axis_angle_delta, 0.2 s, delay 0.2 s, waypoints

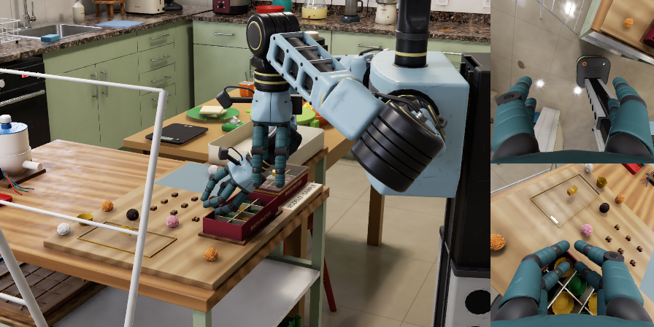R 459 -71 92, 69 5 -72, 35 -89 28, 5, tips 18 -11 131, 19 11 131, -19 11 131, -19 -11 131. L 302 280 313, 0 0 -100, 0 -100 0, 112, tips 19 66 131, 19 -66 131, -19 -66 131, -19 66 131. Base. Camera 223 1393 708, 10 -94 -33, -99 -11 0

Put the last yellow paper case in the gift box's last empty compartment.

right position: -0.1 -0.1 4.6; rotation: -0.91 -0.02 -0.42 0.1; gripper: 0.5; thumb: 0.0 0.1 0.0; index: 0.0 0.1 0.0; ring: 0.0 0.0 0.0
left position: 0.0 0.0 0.0; rotation: 0.39 -0.92 0.04 0.1
base: 0.0 0.0 0.1
